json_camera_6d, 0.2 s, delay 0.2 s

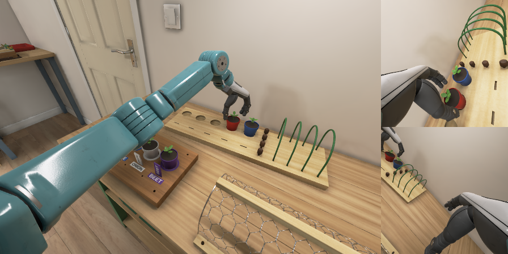R 446 80 190, 0 79 61, 46 -54 71, 96, tips 15 -12 123, 21 106 124, 4 106 125. L 167 -48 611, 0 80 60, -91 25 -34, 64, tips 15 -7 125, 24 -86 125, 6 -87 126. Base. Head 27 37. Camera 418, 0 -79 -61
{"right": {"position": [0.446, 0.080, 0.190], "rotation": [-0.888, -0.278, 0.366, 0.460, -0.540, 0.705], "gripper": 0.096, "thumb": [0.015, -0.012, 0.123], "index": [0.021, 0.106, 0.124], "middle": [0.004, 0.106, 0.125]}, "left": {"position": [0.167, -0.048, 0.611], "rotation": [0.422, 0.549, -0.722, -0.907, 0.253, -0.338], "gripper": 0.064, "thumb": [0.015, -0.007, 0.125], "index": [0.024, -0.086, 0.125], "middle": [0.006, -0.087, 0.126]}, "base": [0.000, 0.000, 0.000], "head": [0.479, 0.653]}

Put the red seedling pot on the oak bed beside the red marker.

{"right": {"position": [0.445, 0.080, 0.190], "rotation": [-0.888, -0.278, 0.366, 0.460, -0.540, 0.705], "gripper": 0.096, "thumb": [0.015, -0.012, 0.123], "index": [0.021, 0.106, 0.124], "middle": [0.004, 0.106, 0.125]}, "left": {"position": [0.167, -0.025, 0.629], "rotation": [0.429, 0.543, -0.722, -0.903, 0.263, -0.340], "gripper": 0.064, "thumb": [0.015, -0.007, 0.125], "index": [0.024, -0.087, 0.125], "middle": [0.006, -0.087, 0.126]}, "base": [0.000, 0.000, 0.000], "head": [0.477, 0.655]}
